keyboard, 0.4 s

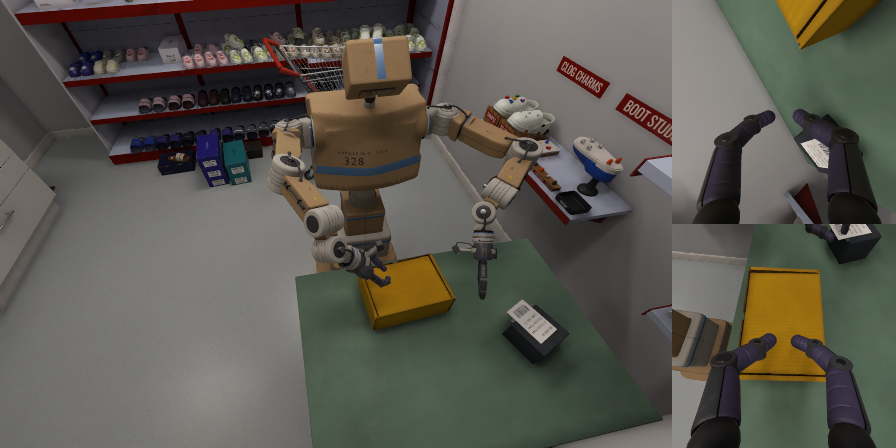R 125 769 464, 66 74 16, 23 0 -97, 16, tips 0 -17 146, 0 16 146. L 409 817 421, -8 59 -80, 35 77 53, 20, tips 0 19 146, 0 -18 147. Base. Camera 961, -2 76 65, 100 2 0

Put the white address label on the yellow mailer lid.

R> a1 r1 z4 L> d49 f37 w23 k6 q25 j6
